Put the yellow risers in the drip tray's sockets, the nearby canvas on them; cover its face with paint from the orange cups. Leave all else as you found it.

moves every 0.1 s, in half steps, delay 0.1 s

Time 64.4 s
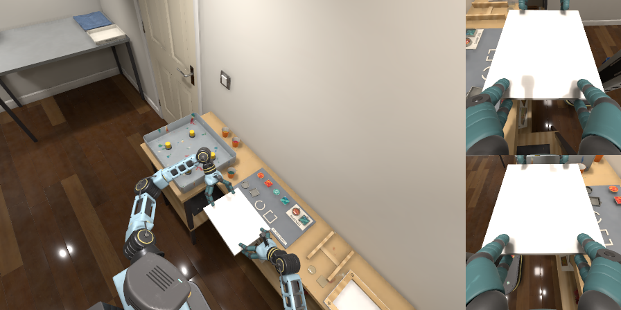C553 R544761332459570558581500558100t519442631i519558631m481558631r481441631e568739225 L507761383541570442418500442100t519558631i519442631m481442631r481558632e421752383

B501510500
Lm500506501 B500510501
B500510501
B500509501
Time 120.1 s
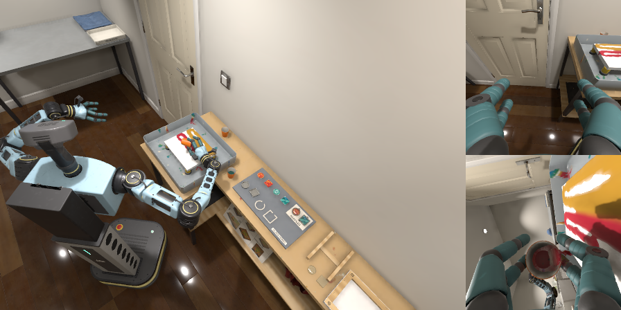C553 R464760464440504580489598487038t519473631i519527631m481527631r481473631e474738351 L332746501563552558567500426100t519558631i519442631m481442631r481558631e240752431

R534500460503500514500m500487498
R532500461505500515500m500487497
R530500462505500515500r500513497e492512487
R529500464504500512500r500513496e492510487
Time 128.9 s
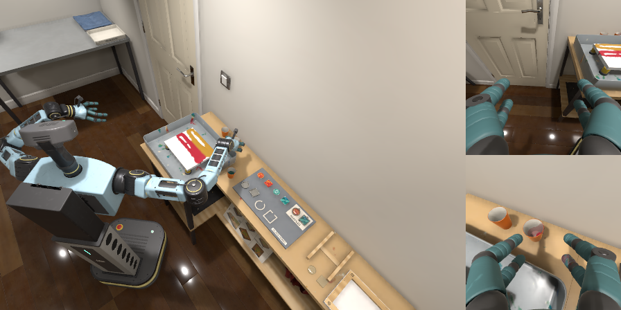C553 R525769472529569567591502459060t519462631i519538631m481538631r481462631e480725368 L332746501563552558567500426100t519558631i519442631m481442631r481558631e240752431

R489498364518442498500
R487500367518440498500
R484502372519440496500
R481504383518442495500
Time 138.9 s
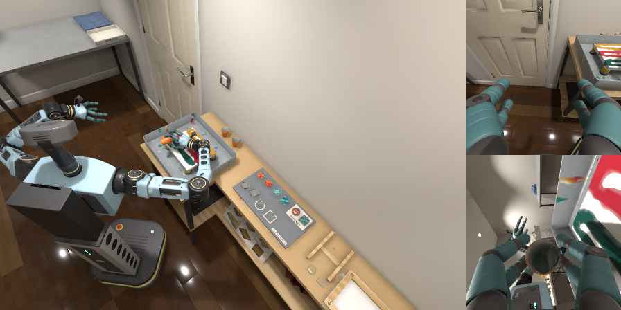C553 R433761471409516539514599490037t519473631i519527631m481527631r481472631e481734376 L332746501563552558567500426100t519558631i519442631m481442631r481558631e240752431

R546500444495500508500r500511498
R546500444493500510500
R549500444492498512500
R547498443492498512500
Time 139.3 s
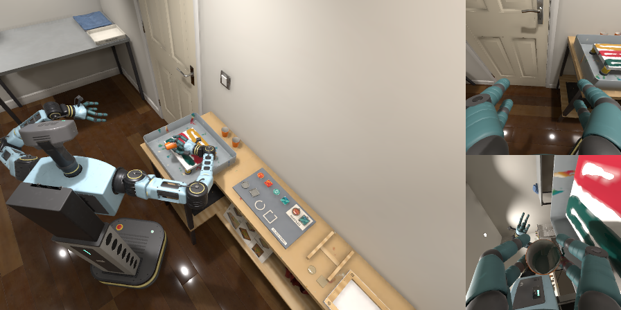C553 R440761462409514539509599487037t519473631i519527631m481527631r481473631e480732369 L332746501563552558567500426100t519558631i519442631m481442631r481558631e240752431

R547498443492498512500
R546498444492500512500
R542500451492500512500
R537500458491500513500
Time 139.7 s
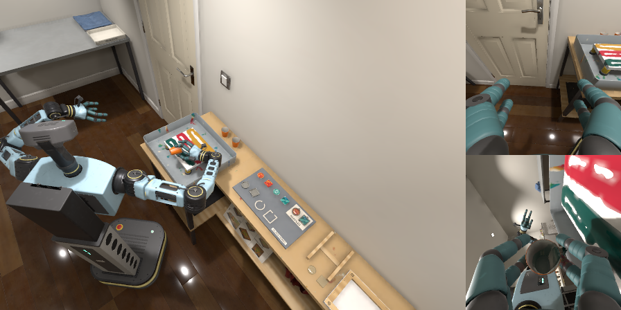C553 R448761454408509538503599483037t519473631i519527631m481527631r481473631e479731364 L332746501563552558567500426100t519558631i519442631m481442631r481558631e240752431

R532500461491498513500
R531500463494498513500r500511498
R531500463494498513500
R530500465492500512500m500489498
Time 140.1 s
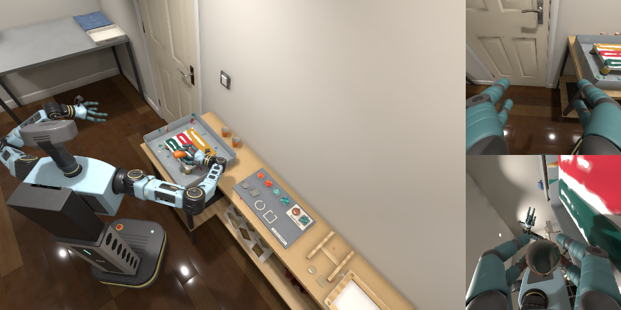C553 R454761448407504538496598479037t519473631i519527631m481527631r481473631e478730361 L332746501563552558567500426100t519558631i519442631m481442631r481558631e240752431

R526498467
R523498472
R520498473
R516498475
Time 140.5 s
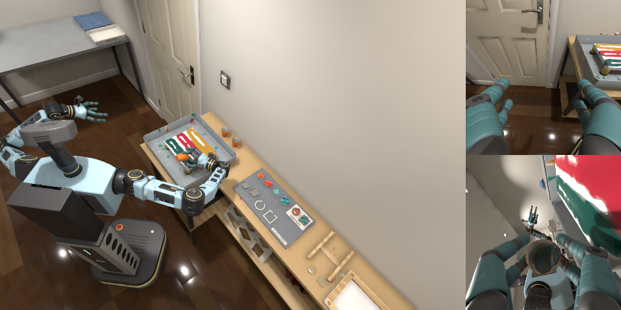C553 R458761443407501538492597476037t519473631i519527631m481527631r481473631e478729360 L332746501563552558567500426100t519558631i519442631m481442631r481558631e240752431

R512500482r500512498
hold
hold
hold
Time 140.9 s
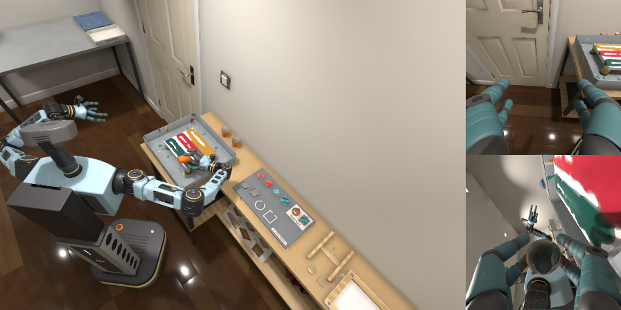C553 R460761440407501538492597476037t519473631i519527631m481527631r481473631e477729359 L332746501563552558567500426100t519558631i519442631m481442631r481558631e240752431

hold
Rr500511497
hold
hold
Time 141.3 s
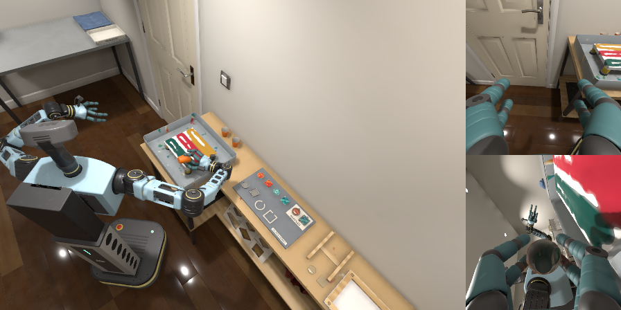C553 R460761440407501538492597476037t519473631i519527631m481527631r481473632e477729359 L332746501563552558567500426100t519558631i519442631m481442631r481558631e240752431

hold
Rm500488497
Rr500511497
hold
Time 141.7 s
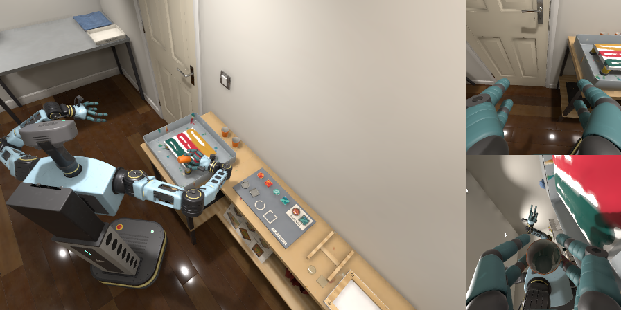C553 R460761440407501538492597476037t519473631i519527631m481527631r481473631e477729359 L332746501563552558567500426100t519558631i519442631m481442631r481558631e240752431

hold
hold
hold
hold
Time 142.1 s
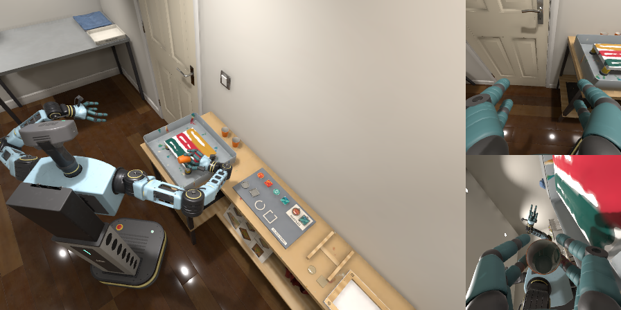C553 R460761440407501538492597476037t519473631i519527631m481527631r481473631e477729359 L332746501563552558567500426100t519558631i519442631m481442631r481558631e240752431

hold
Rm500488497
hold
hold
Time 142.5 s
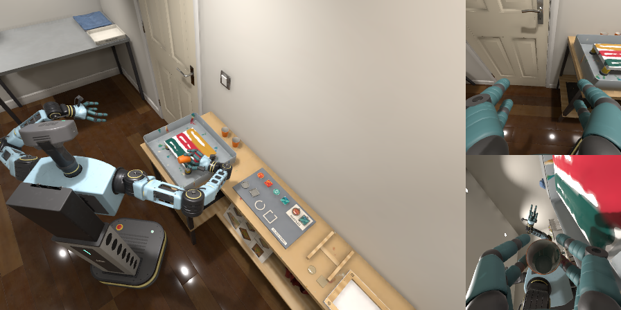C553 R460761440407501538492597476037t519473631i519527631m481527631r481473631e477729359 L332746501563552558567500426100t519558631i519442631m481442631r481558631e240752431

hold
hold
hold
R499494497509500487500
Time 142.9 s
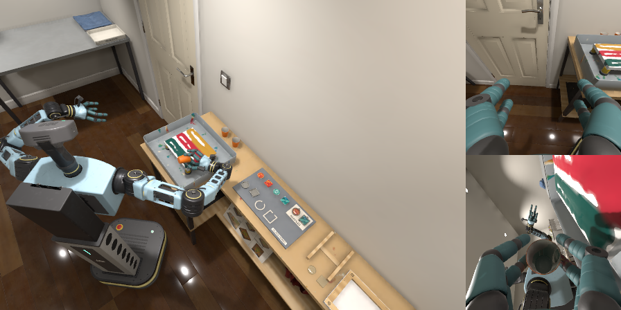C553 R460761440407501538492597476037t519473631i519527631m481527631r481473631e477729359 L332746501563552558567500426100t519558631i519442631m481442631r481558631e240752431

R498492499518500473500
R502486501531500453500
R507482507542500436500
R518478517549500425500
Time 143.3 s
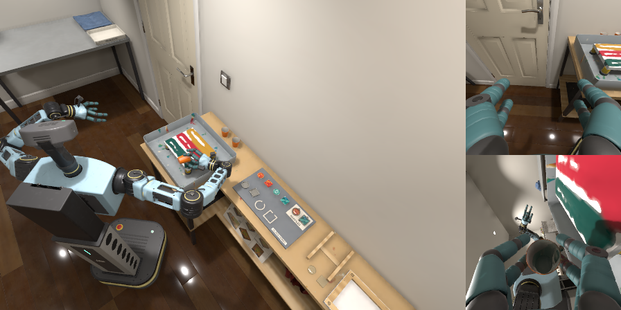C553 R460760441408512538507599486037t519473631i519527631m481527631r481473631e476728357 L332746501563552558567500426100t519558631i519442631m481442631r481558631e240752431

R530476527554500418500
R547472541555500416500m500487497
R562470548554500418500r500511497
R571476534542504432500
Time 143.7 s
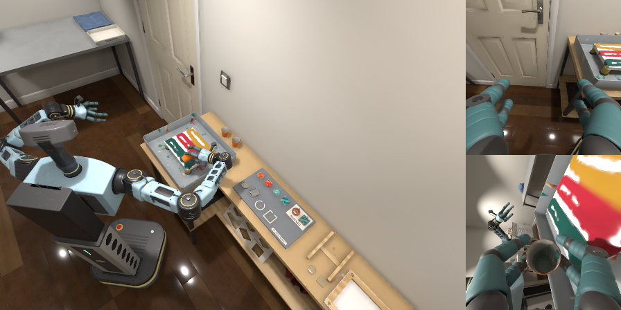C553 R466757445420538545549586513037t519473631i519527631m481527631r481473631e475727353 L332746501563552558567500426100t519558631i519442631m481442631r481558631e240752431

R574484511531506446500e497508491
R585490487526512453500
R600494472525514452500
R610496464526518450500
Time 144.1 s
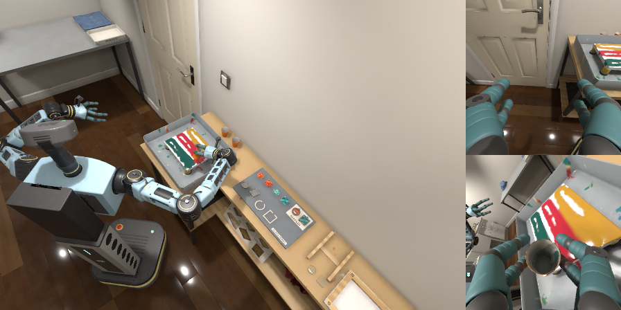C553 R479755448436552556573563525037t519473631i519527631m481527631r481473631e474727352 L332746501563552558567500426100t519558631i519442631m481442631r481558631e240752431

R616498461525518447500r500512497
R619498461525520447500
R619500461525518444500
R619508461525518444500
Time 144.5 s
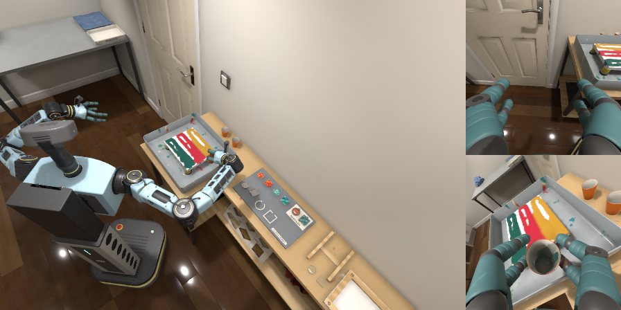C553 R495755443455558568588540525037t519473631i519527631m481527631r481473631e471728347 L332746501563552558567500426100t519558631i519442631m481442631r481558631e240752431

R615524463523518446500m500488496r500512496
R597550468521516454500
R574574474516514465500
R545584482510508478500m500488497r500512497
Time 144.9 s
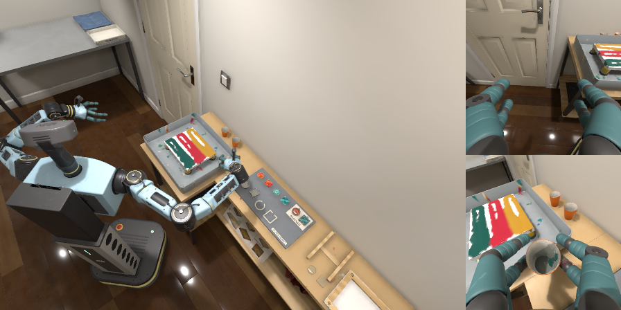C553 R514758438478558579598511519037t519473631i519527631m481527631r481473631e469730343 L332746501563552558567500426100t519558631i519442631m481442631r481558631e240752431

R524580489
R508570496
R501562498
R498554499
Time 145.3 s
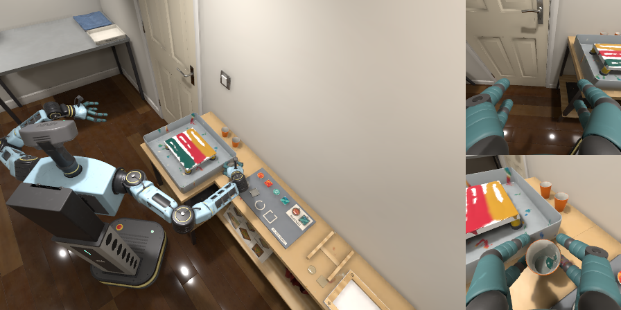C553 R520772436486556582599500516037t519473631i519527631m481527631r481473630e469735343 L332746501563552558567500426100t519558631i519442631m481442631r481558631e240752432

R498546499r500512498
R498536496m500488498
R498528496
R497518498
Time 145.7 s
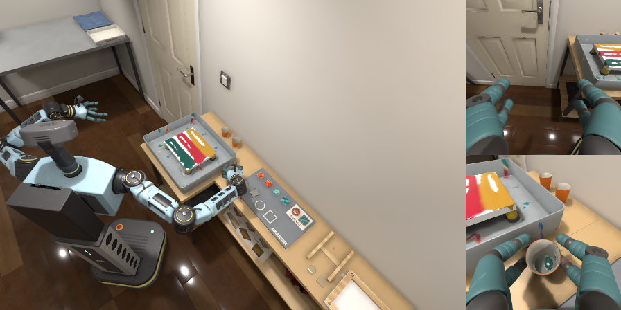C553 R521780436486556582599500516037t519473631i519527631m481527631r481473631e469737343 L332746501563552558567500426100t519558631i519442631m481442631r481558631e240752432

R498510499t500494500i500506500m500494499r500506499
R498506499t500489500i500511500m500501500r500499500
Ri500511500m500503500r500497500
Rm500505500r500496500
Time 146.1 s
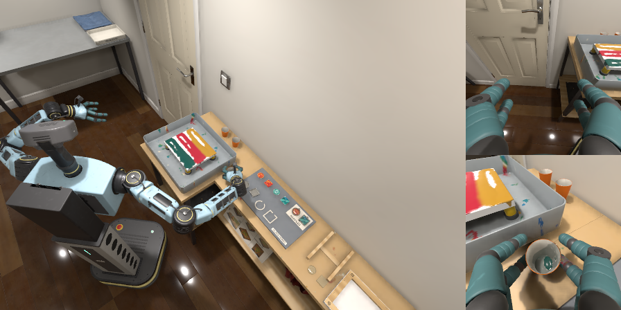C553 R521782436486556582599500516050t519466631i519532631m481528631r481472631e470737343 L332746501563552558567500426100t519558631i519442631m481442631r481558631e240752432

Rm500506500r500495500
Rm500507500r500493500
Rm500507500r500493500
hold
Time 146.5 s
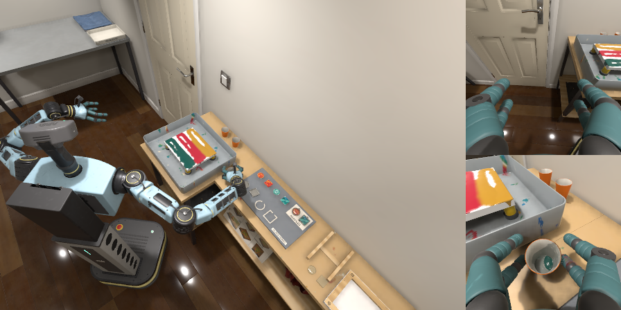C553 R521782436486556582599500516059t519463631i519538631m481533631r481467631e470738344 L332746501563552558567500426100t519558631i519442631m481442631r481558631e240752432

hold
hold
hold
hold
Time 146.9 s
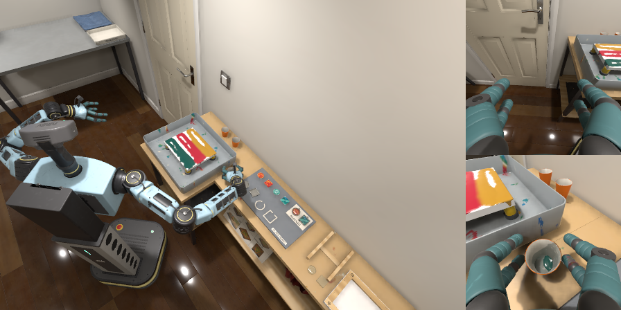C553 R521782436486556582599500516059t519462631i519538631m481538631r481462631e470738344 L332746501563552558567500426100t519558631i519442631m481442631r481558631e240752432

hold
hold
hold
R498494499t500499500i500501500m500501500r500499500
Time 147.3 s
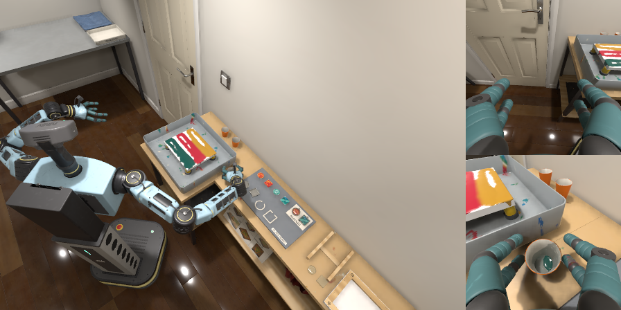C553 R521782436486556582599500516059t519462631i519538631m481538631r481462631e470738344 L332746501563552558567500426100t519558631i519442631m481442631r481558631e240752432

R497472498t500487500i500513500m500513500r500487500
R497444498t500480500i500520500m500520500r500480500
R490412501
R483388503
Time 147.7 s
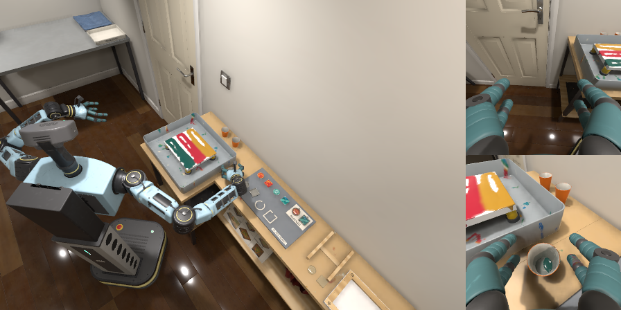C553 R520777436486556582599500516085t519448632i519550632m481550632r481450632e469736343 L332746501563552558567500426100t519558631i519442631m481442631r481558631e240752432

R468376512503498499500
R451374520503494499500
R429386532503492499500t500499500
R410402539502488501500r500499500e493480493
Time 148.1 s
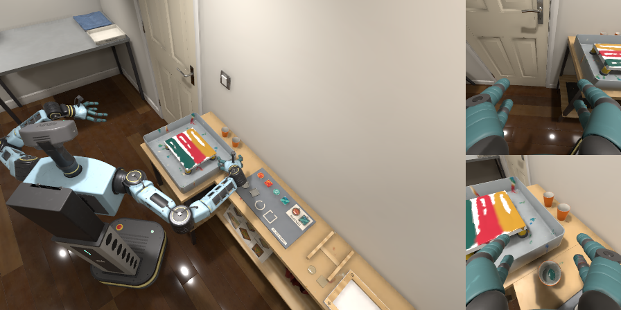C553 R517761438486556582599500517099t519443631i519557631m481557631r481443631e468731341 L332746501563552558567500426100t519558631i519442631m481442631r481558631e240752432

R393426550502488501500
R382448552502486501500
R374468556503486502500
R372482557503484502500
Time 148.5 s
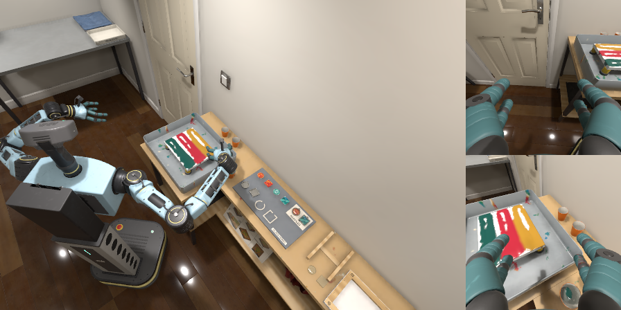C553 R499747446481556581597500523100t519442631i519557631m481557631r481442631e466728340 L332746501563552558567500426100t519558631i519442631m481442631r481558631e240752432

R371492559503484502500
R368496559504484501500
R368498559502484501500
R368500559502484501500
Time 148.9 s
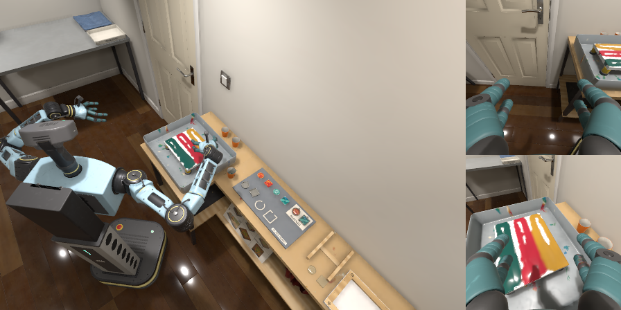C553 R479746456474555580595500531100t519442631i519558631m481557631r481442631e467726341 L332746501563552558567500426100t519558631i519442631m481442631r481558631e240752432

R368500559503484502500
R368500559503484502500
R369500558503484502500
R368498559503484502500
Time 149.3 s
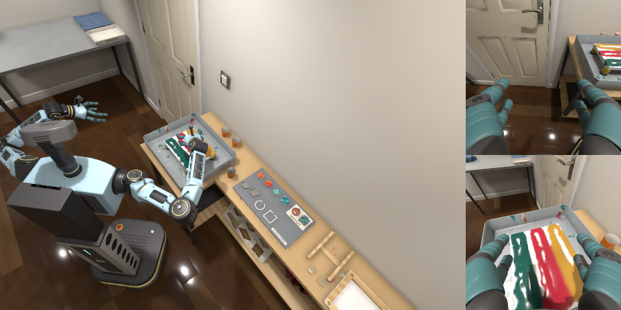C553 R459746466468554578592500538100t519442631i519558631m481557631r481442631e470723346 L332746501563552558567500426100t519558631i519442631m481442631r481558631e240752431

R368500559503484502500
R370500560504486501500
R370500560503486502500
R368498559503486502500
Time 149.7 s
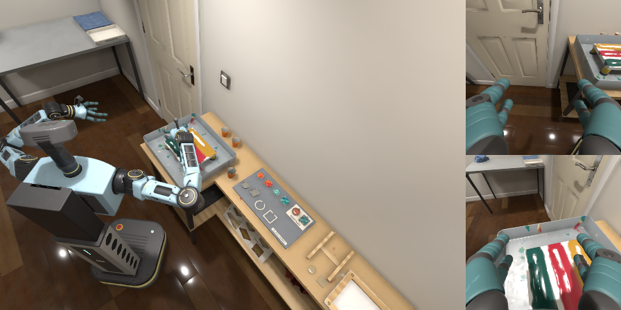C553 R438746475462554575589500546100t519442631i519558631m481557631r481442631e476722358 L332746501563552558567500426100t519558631i519442631m481442631r481558631e240752431

R368498559503484502500
R370498560503484502500
R372496560503486502500e505600664
R378496559503488502500e487594659
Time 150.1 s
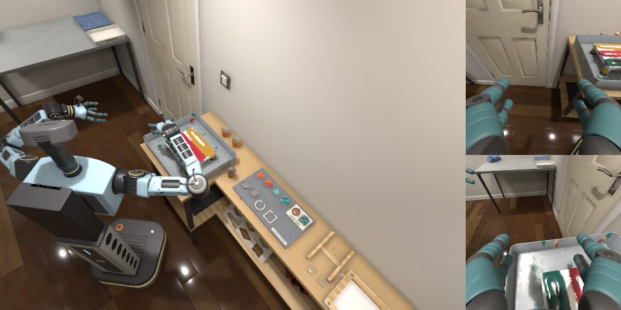C553 R420746484456553572585500552100t519442631i519558631m481558631r481442631e482730378 L332746501563552558567500426100t519558631i519442631m481442631r481558631e240752431

R393496550504490501500e475572637 Le498498499
R414498537503492499500
R444498523503494499500
hold
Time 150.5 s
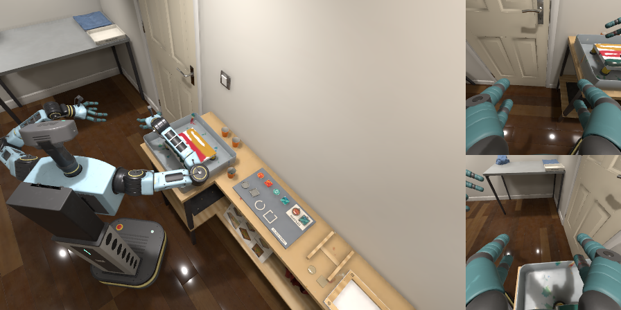C553 R402746493451552570582500558100t519442631i519558631m481558631r481442631e479743401 L331746501563552558567500426100t519558631i519442631m481442631r481558631e240752431

hold
hold
hold
hold
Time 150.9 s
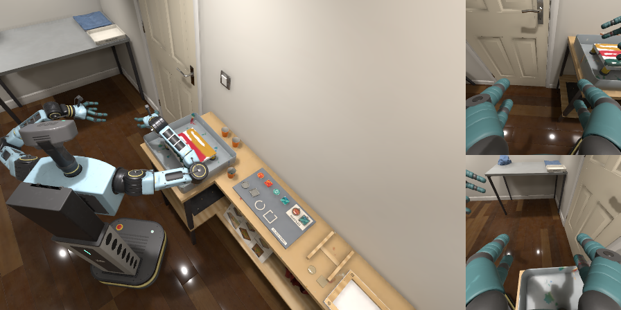C553 R400746494450551570581499558100t519442631i519558631m481558631r481442631e477745405 L332746501563552558567500426100t519558631i519442631m481442631r481558631e240752431

hold
hold
R501500498
hold
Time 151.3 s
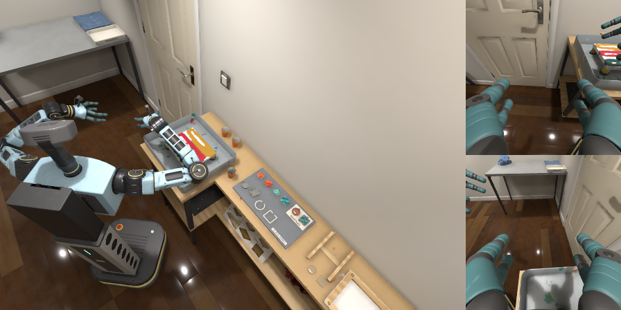C553 R399746494450551570581499558100t519442631i519558631m481558631r481442631e477745405 L331746501563552558567500426100t519558631i519442631m481442631r481558631e240752431

hold
hold
B500500499
B499500491
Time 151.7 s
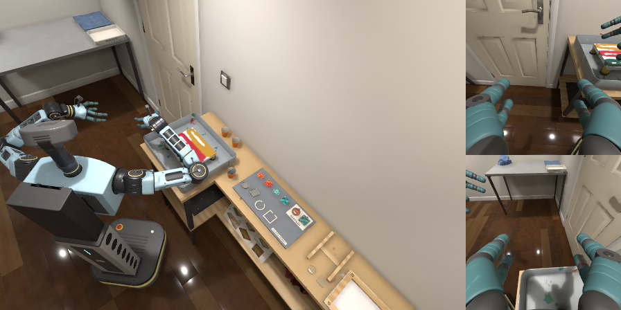C553 R400746494450551570581499558100t519442631i519558631m481558631r481442631e477745405 L332746501563552558567500426100t519558631i519442631m481442631r481558631e240752431

B497499476
B495498460
R503498495 B493498447
B492498437
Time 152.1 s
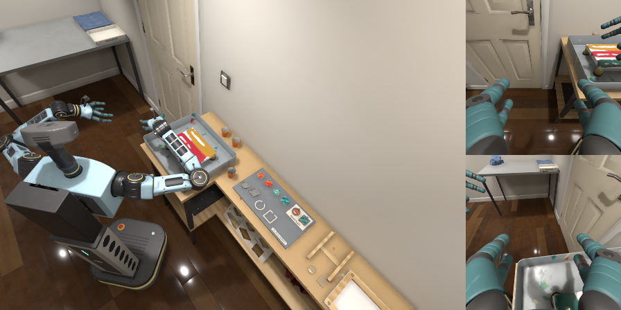C553 R407746490455552573585499553100t519442631i519558631m481558631r481442631e480745395 L340746501567551553562500422100t519558631i519442631m481442631r481558631e244752437

B492498432
B492497433
B493497438
B494498447
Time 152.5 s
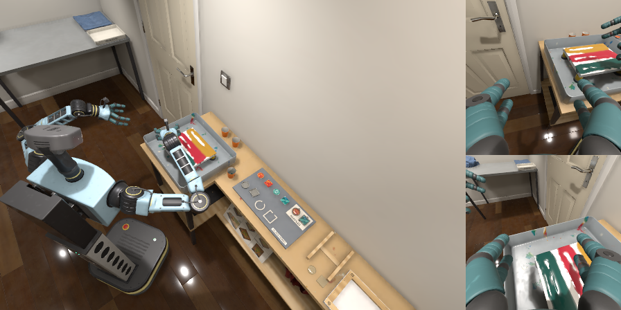C553 R430746473470551580593499535100t519442631i519558631m481558631r481442631e482745366 L366746497576552539546500411100t519558631i519442631m481442631r481558631e260752454

B495499460
B497499477
B500500490
B505503487
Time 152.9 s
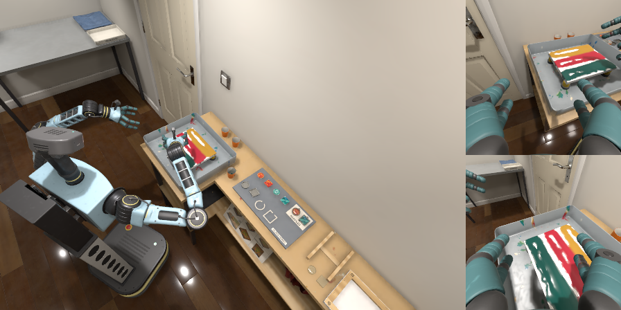C553 R443746459480551584597499523100t519442631i519558631m481558631r481442631e481745348 L383746492581552529534500406100t519558631i519442631m481442631r481558631e271752462

B513507473
B520511456
B526513443
B529515435
